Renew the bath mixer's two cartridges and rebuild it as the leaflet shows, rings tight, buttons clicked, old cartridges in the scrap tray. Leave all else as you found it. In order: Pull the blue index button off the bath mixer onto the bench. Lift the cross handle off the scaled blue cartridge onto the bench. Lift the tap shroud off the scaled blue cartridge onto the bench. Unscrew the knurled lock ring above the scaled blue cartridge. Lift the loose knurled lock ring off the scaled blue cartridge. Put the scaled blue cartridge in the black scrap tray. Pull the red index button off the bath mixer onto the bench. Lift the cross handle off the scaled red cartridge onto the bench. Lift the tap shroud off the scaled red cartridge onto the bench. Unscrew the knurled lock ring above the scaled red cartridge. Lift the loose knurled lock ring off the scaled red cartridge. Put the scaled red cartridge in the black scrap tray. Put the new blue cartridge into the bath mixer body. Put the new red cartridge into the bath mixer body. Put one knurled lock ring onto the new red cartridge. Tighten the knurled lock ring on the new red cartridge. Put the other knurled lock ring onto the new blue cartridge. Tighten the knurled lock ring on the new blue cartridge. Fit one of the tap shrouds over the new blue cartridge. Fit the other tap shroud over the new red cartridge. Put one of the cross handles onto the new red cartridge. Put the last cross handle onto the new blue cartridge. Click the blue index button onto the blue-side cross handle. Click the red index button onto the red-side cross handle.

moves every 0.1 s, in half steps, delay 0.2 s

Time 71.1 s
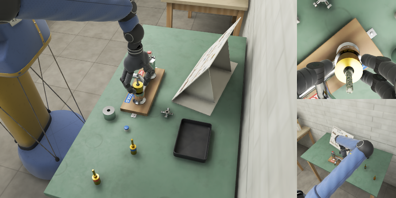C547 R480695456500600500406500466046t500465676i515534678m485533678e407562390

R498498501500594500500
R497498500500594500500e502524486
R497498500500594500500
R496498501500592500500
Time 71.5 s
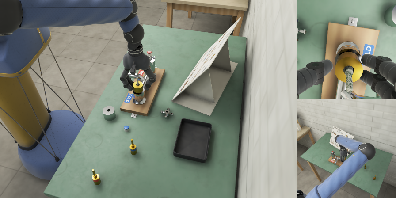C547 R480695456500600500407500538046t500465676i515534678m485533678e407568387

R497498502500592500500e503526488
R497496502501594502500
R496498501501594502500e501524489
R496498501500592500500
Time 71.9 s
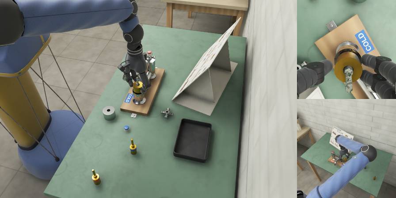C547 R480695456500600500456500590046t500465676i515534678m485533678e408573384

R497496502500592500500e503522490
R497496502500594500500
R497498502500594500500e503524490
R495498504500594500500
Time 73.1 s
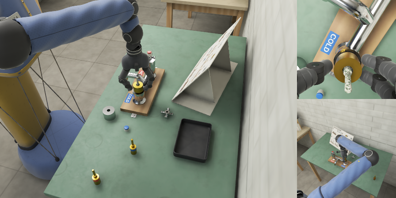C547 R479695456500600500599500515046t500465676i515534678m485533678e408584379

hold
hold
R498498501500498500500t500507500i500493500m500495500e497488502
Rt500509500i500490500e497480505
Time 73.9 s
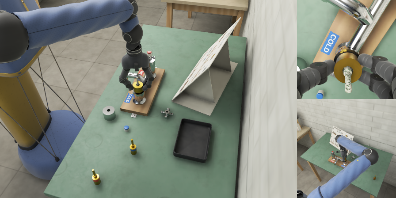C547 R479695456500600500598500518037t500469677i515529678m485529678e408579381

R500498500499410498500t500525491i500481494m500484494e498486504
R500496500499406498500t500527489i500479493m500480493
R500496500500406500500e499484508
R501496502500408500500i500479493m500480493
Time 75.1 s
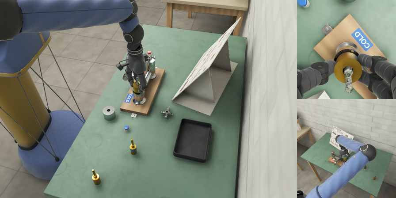C547 R480695456499600501438499579032t500473676i515527678m485527678e407568386

R501496504499406498500e501478514
R501496504499406498500
R499496506499406498500
R499496506499404498500e500478516
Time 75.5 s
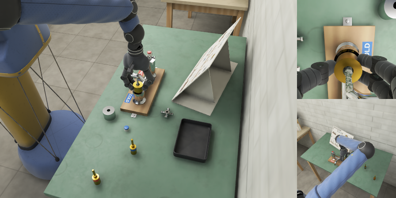C547 R480695456499600500402499518032t500473676i515527678m485527678e407563390

R499496506499402498500
R499496506502402499500e498476517
R499496506502404499500
R498496504499404498500
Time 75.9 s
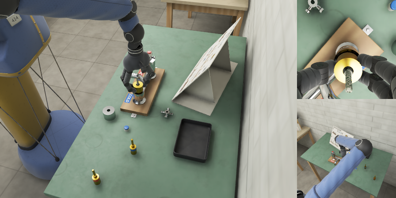C547 R480695456499600500416499446032t500473676i515527678m485527678e407557394

R498496504499402498500e499478518
R498496504502402499500
R498496504502402499500e498476520
R498496504500402500500
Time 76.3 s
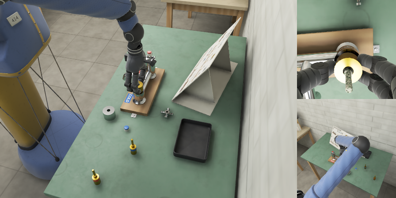C547 R480695457500600500475500403032t500473676i515527678m485527678e407551398

R498496504499404498500
R498496504502432499500
R500496503502472499500
R500496503
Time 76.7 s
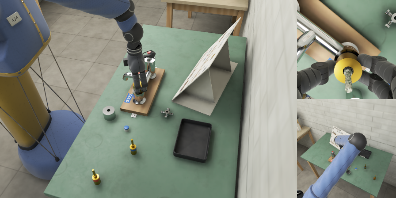C547 R479695457500600500540500408032t500473676i515527678m485527678e406545403

hold
Rt500524491i500481494m500482494
Rt500511497i500491498m500492498
R501496504500502500500t500499500i500501500m500501500e504516489
Rt500498500i500502500m500502500e504520486
R500496503500504500500t500497500i500502500m500502500
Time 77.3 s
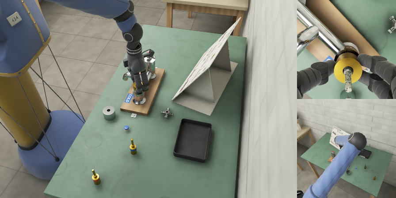C547 R479695457500600500542500409033t500472676i515527678m485528678e406546402

R500498503500534500500t500497500i500503500m500503500
R500498503500572500500t500495500i500504500m500504500
R500498503500592500500t500496500i500504500m500504500e505530478
R500498503500598500500m500502500
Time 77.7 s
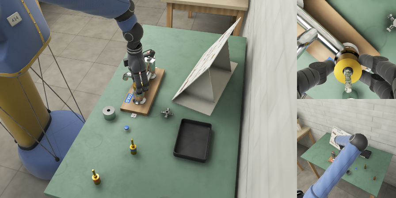C547 R480694457500600500524500403041t500468676i515531678m485532678e406550399

R500498503500598500500
R498498501500598500500e505532478
R500498500500598500500
R501496502500598500500e503528482
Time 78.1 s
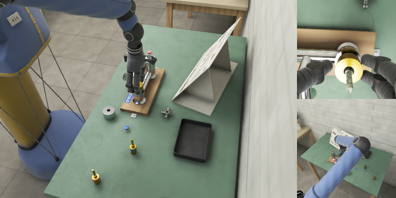C547 R480695457500600500452500412047t500465676i515534678m485534678e407556394

R500498500500596500500
R500496500500596500500e502528480
R497498500500598500500
R498498501500596500500e502528483
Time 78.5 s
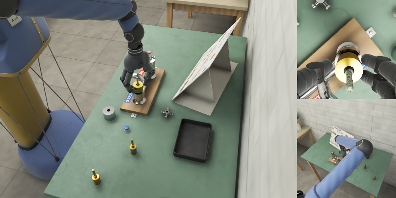C547 R480694456500600500405500469047t500465676i515534678m485534678e407561390

R498498501500594500500
R497498500500594500500e503528485
R497498500500594500500
R496498501500592500500e503524488
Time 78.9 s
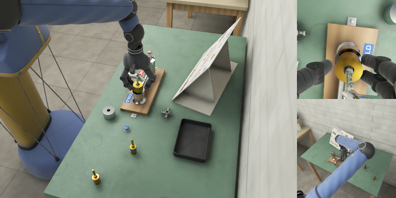C547 R480695456500600500409500541047t500465676i515534678m485534678e407567387

R497498502500592500500
R497496502500594500500e501524489
R497498502500594500500
R496498501500592500500e501524489
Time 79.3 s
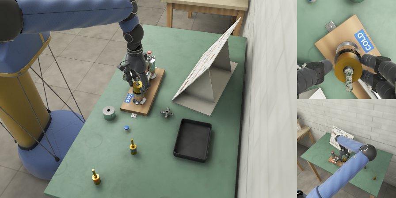C547 R480694456500600500459500591047t500465676i515534678m485534678e407572384

R497496502500592500500
R495496504500594500500e501522489
R495498504500594500500
R497498505502592499500e503524490
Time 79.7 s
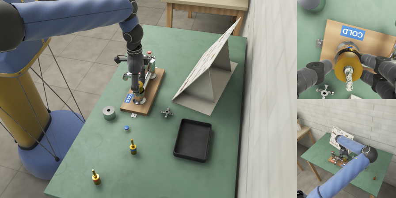C547 R480694456500600500529500596047t500465676i515534678m485534678e408576382

R498498504503592500500
R497498502501594502500e502522493
R497498502500594500500
R497496505500568500500
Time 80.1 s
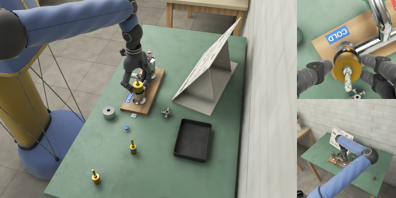C547 R479695456500600501585500553047t500465676i515534678m485534678e408580380

R498496504500528500500
hold
R500498503500500500500
Ri500499500m500499500
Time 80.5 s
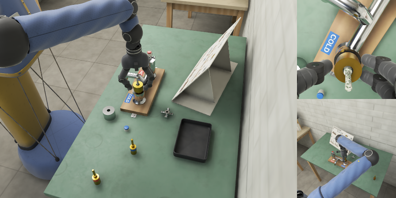C547 R479694456500600500599500515047t500465676i515534678m485534678e408582380

Rt500505500i500495500m500491500e500492503
R497498502500498500500m500490500e499484506
Rt500505500i500495500m500495500e499484506
R497496502500498500500t500500501i500495500m500500499e498482507
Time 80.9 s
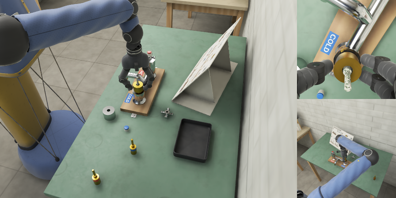C547 R479695456500600500599500516039t500468676i515530678m485529678e408580380

R498496501499474498500t500501500i500499500m500498500e498482507
R498496501499436498500t500511496i500492497m500489497
R498496501500412500500t500519493i500486495m500484495e499486506
R498496501500406500500t500523492i500482494m500481494
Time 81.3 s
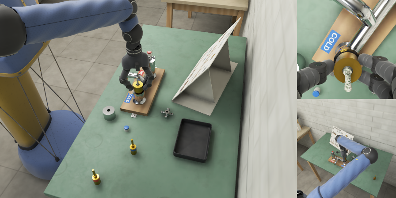C547 R479695456500600500592500538035t500470676i515528678m485527678e407576382

R498496501500408500500t500524491i500481494m500480493e499482508
R501496502499410498500t500525491m500479493
R501496502497412500500i500481494
R501496502498412501500e502500503
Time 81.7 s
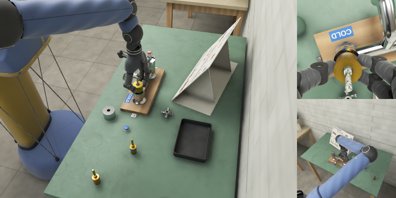C547 R479695456500600500545500589032t500472676i515527677m485526678e407571384

R501496502500410500500
R501496502499408498500
R501496502499406498500e501478514
R502496503499406498500
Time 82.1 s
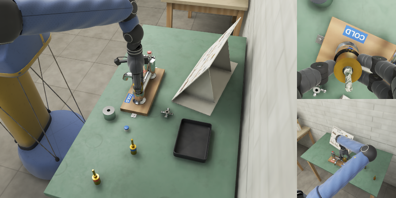C547 R480695456500600500477500597032t500472676i515527677m485526678e407570385

R501496504499406498500
R501496504497406500500e502480516
R501496504497406500500
R501496504499404498500e501478517
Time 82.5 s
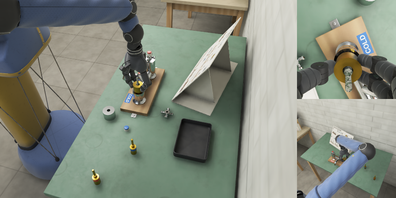C547 R480695456500600500418500558032t500472676i515527678m485527678e407564388

R501496504500402500500
R501496504499402498500e501476517
R499496506499404498500
R499496506499404498500
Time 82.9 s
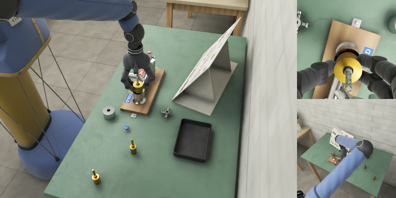C547 R480694456499600500401499487032t500473676i515527678m485527678e407558392

R499496506499402498500e498474520
R499496506502402499500
R498496504502402499500
R498496504499402498500e499476521
